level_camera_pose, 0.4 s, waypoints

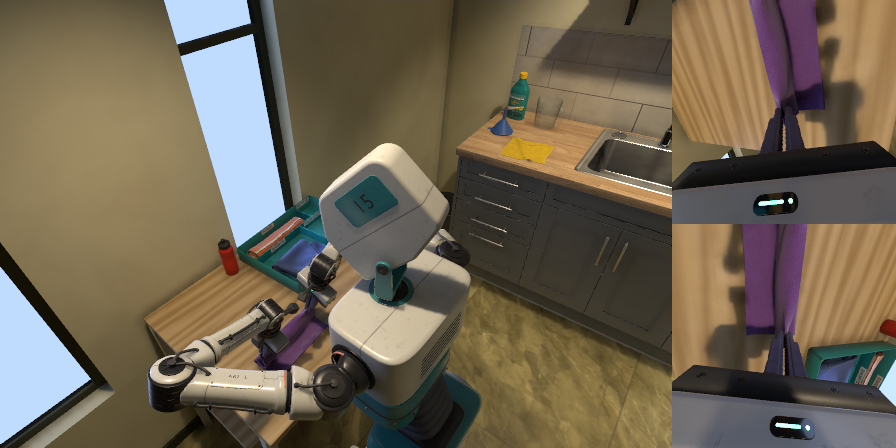R -163 1055 898, -26 94 23, -71 -35 62, 4. L -293 1056 736, -25 94 23, 71 34 -62, 6. Base. Camera 1132, -4 62 79, 100 7 0
R459764475474594523429465562004 L427764434475594523571534438006 B500500500

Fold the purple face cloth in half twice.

R454760479480596517427474563000 L421760439481597517573526436007
